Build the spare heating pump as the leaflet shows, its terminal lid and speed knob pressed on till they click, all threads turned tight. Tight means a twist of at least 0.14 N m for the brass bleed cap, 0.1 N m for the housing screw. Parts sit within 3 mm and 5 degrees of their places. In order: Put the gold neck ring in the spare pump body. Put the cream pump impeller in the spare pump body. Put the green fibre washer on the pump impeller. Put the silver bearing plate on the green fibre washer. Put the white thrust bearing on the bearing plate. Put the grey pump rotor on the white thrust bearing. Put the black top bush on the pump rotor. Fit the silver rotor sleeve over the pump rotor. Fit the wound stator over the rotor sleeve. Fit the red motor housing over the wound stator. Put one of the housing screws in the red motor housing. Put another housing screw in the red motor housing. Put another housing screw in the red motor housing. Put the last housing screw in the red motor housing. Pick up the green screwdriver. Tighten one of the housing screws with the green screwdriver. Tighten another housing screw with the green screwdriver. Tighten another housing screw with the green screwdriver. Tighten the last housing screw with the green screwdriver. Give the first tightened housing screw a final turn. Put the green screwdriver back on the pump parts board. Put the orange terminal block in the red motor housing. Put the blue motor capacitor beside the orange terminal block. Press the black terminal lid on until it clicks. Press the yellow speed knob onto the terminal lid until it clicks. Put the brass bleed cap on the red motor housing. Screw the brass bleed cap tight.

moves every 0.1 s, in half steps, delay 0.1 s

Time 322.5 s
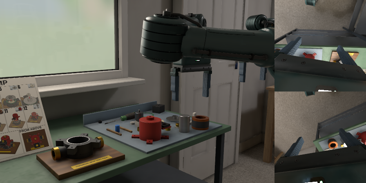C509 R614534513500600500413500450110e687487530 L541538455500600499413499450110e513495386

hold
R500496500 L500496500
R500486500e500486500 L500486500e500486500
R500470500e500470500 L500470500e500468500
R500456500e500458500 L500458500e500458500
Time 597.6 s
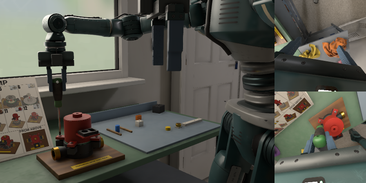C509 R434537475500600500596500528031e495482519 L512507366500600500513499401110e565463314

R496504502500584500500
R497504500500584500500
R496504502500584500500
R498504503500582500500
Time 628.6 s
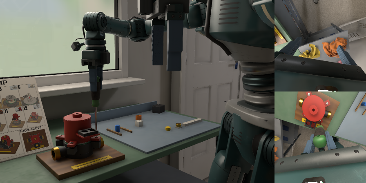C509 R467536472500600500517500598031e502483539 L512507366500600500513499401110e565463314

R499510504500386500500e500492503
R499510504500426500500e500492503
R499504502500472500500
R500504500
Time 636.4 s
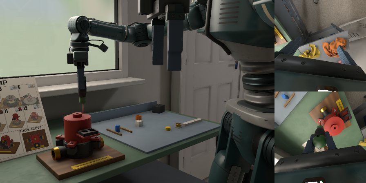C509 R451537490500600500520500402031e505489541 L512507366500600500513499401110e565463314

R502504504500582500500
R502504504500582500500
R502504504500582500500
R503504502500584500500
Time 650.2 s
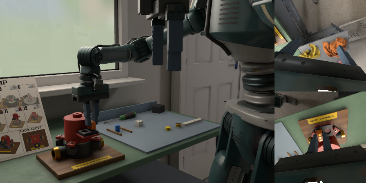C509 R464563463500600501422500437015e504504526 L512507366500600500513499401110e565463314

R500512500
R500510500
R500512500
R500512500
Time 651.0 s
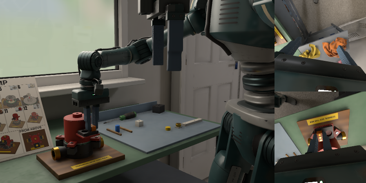C509 R464566463500600501422500437015e505505525 L512507366500600500513499401110e565463314

hold
R500500500
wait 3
R500500500500500500515
hold
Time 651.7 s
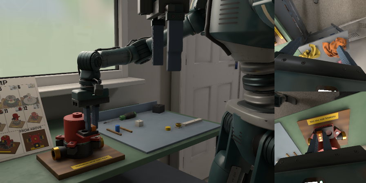C509 R464566462500600502422501437015e504505525 L512507366501600500513499401110e565463314

hold
hold
R500496500
R500484500
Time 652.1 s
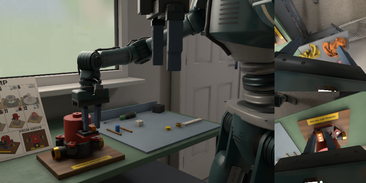C509 R464566462500600502422501437030e504505525 L512507366500600500513499401110e565463314

R502470504500496500500
R514462512500488500500
R525464527500482500500
R532474555498474499500
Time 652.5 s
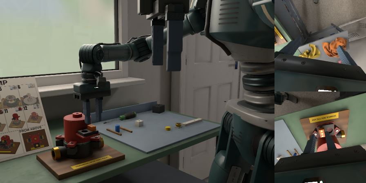C509 R466560464500600502426501433030e504503527 L512507366501600500513499401110e565463314

R534488580498468499500
R533504595500466500500
R531514598500466500500
R527522600501464498500e552478579
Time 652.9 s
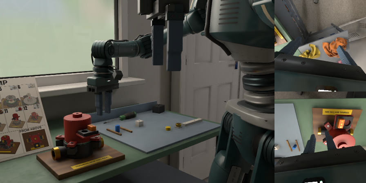C509 R473558481499600501443500418030e511500543 L512507366501600500513500401110e565463314

R524528601501464498500e552474571
R521530598500464500500e554472565
R519532597500464500500
R518536599501464498500
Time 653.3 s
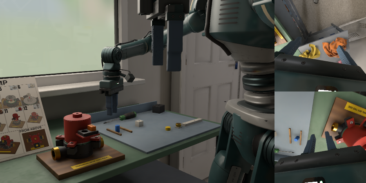C509 R478564502499600500467500406030e523495559 L512507366501600500513500401110e565463314

R517538598501464498500
R512540597500462500500
R509542595500464500500
R507544591500466500500
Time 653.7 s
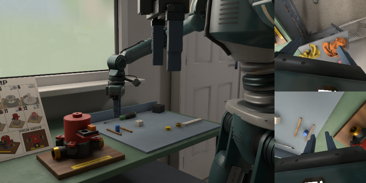C509 R481572523500600500494500400030e533491568 L512507366500600500513500401110e565463314

R501542579500468500500
R492538560500474500500
R487530540500480500500
R490516517
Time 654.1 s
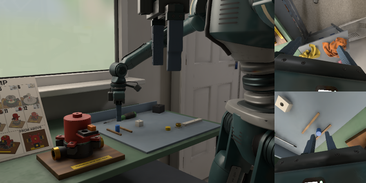C509 R480581538500600500514500401030e538489571 L512507366500600500513499401110e565463314

hold
R500500500502500501500
hold
hold
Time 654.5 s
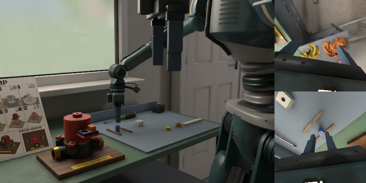C509 R480582540500600500517500401030e538490570 L512507366500600500513499401110e565463314

R498518496500500500504
R496534495
R498538496
R500530500
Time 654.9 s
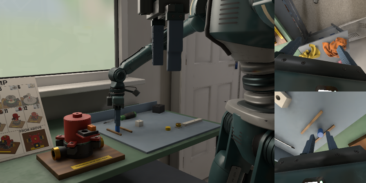C509 R479587539500600500517500401034e537492569 L512507366501600500513499401110e565463314

R500516500
hold
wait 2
R502500501500500500481
hold
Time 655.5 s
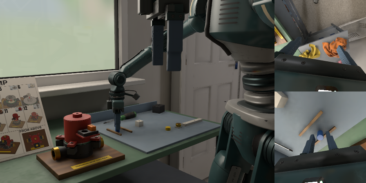C509 R479590539500600500517500401034e536494568 L512507366500600500513499401110e565463314

R500500500
hold
hold
hold
R500496500500500500496
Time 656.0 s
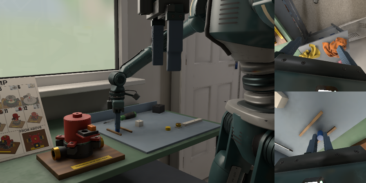C509 R479590539500600500517500401019e536494568 L512507366501600500513499401110e565463314

R500492500
R503480492
R509468474500496500500
R508456454500494500500
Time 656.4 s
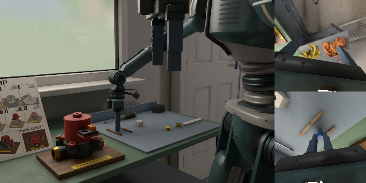C509 R480588538500600500517500401019e537493569 L512507366501600499513499401110e565463314

R502448435501492498500
R493444419501490498500e470494486
R488444410500488500500
R486446409498488499500
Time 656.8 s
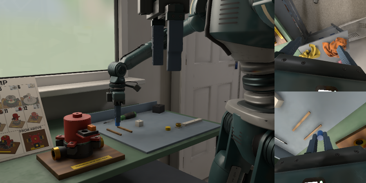C509 R480577525500600501523501403019e534492568 L512507366501600499513499401110e565463314

R485448411498490499500
R480448410500490500500
R480450407500490500500
R477454408500490500500
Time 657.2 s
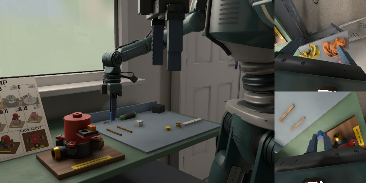C509 R477566506500600501531500405019e525493561 L512507366501600499513499401110e564463314

R475458407501490498500
R474462405501488498500
R471464403500488500500e442498427
R468472404499490502500
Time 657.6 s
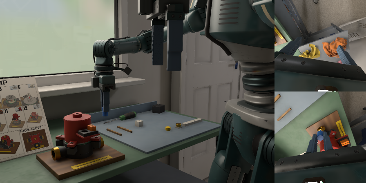C509 R471556486501600501538501408019e513496548 L512507366501600499513499401110e564463314

R466480402499490502500
R465498411500490500500
R461518423500490500500
R467534447500492500500
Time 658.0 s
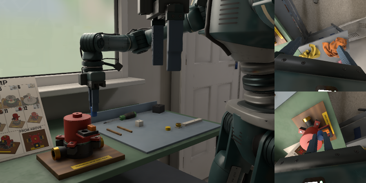C509 R464552466501600501545501411019e502496531 L512507366500600499513499401110e564463314

R475542473499494502500
R486536492499496502500
R494520498
hold
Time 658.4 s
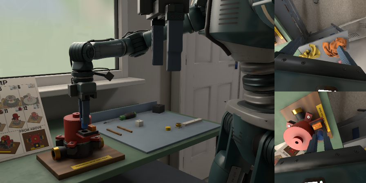C509 R459560459501600501549501413019e500498521 L512507366500600499513499401110e564463314

hold
hold
R502502501
R502506501
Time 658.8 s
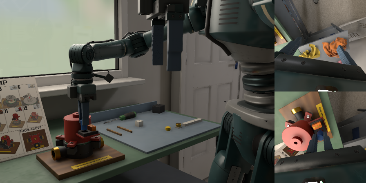C509 R459561458500600501550501413019e500499521 L512507366500600500513499401110e565463314

R503510500
R500510500
R500510500
R500510500
